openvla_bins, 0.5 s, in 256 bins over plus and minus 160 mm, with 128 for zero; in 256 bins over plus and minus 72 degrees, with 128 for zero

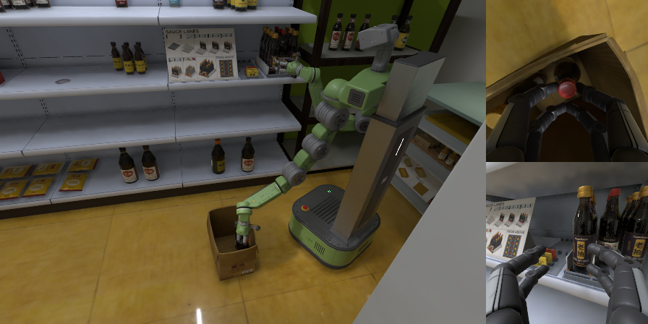R 228 -589 1557, -56 -51 65, 83 -32 46, 64, tips 18 -40 147, 18 40 147, -18 40 147, -18 -40 146. L 1 438 1479, -3 80 60, -24 58 -78, 21, tips 18 18 147, 18 -19 146, -18 -5 146, -18 4 146. Base. Camera 1489, 3 -80 -60

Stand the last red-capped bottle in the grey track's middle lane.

99 220 147 129 116 119 128 128 128 128 128 128 128 128 128 128 128 128 128 128 123 124 128 128 128 12 128 128 128 128 128 128 128 128 128 128 128 128 128 128 128
